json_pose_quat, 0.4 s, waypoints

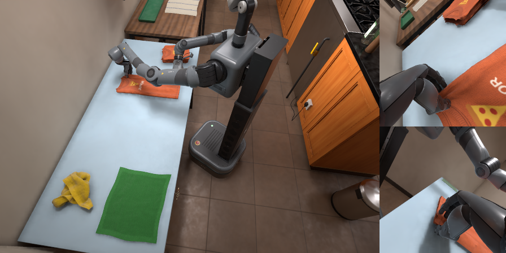R 393 57 826, -19 32 -93, -47 80 37, 29, tips 17 24 124, 26 69 125, 6 69 125, -15 69 121. L 713 242 828, -12 21 -97, -49 84 24, 29, tips 17 -24 123, 26 -70 124, 6 -69 124, -15 -70 121. Base. Camera -284 856 1841, 31 -44 -84, -79 -61 2
{"right": {"position": [0.393, 0.057, 0.826], "rotation": [0.053, 0.256, -0.948, -0.183], "gripper": 0.029, "thumb": [0.017, 0.024, 0.124], "index": [0.026, 0.069, 0.125], "middle": [0.006, 0.069, 0.125], "ring": [-0.015, 0.069, 0.121]}, "left": {"position": [0.713, 0.242, 0.828], "rotation": [0.031, 0.260, -0.958, -0.117], "gripper": 0.029, "thumb": [0.017, -0.024, 0.123], "index": [0.026, -0.070, 0.124], "middle": [0.006, -0.069, 0.124], "ring": [-0.015, -0.070, 0.121]}, "base": [0.000, 0.000, 0.000]}

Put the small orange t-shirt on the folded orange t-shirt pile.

{"right": {"position": [0.398, 0.049, 0.834], "gripper": 0.037, "thumb": [0.017, 0.020, 0.124], "index": [0.026, 0.075, 0.125], "middle": [0.006, 0.075, 0.125], "ring": [-0.015, 0.075, 0.121]}, "left": {"position": [0.718, 0.234, 0.837], "rotation": [0.030, 0.260, -0.959, -0.113], "gripper": 0.038, "thumb": [0.017, -0.019, 0.123], "index": [0.026, -0.074, 0.124], "middle": [0.006, -0.074, 0.124], "ring": [-0.015, -0.075, 0.121]}}
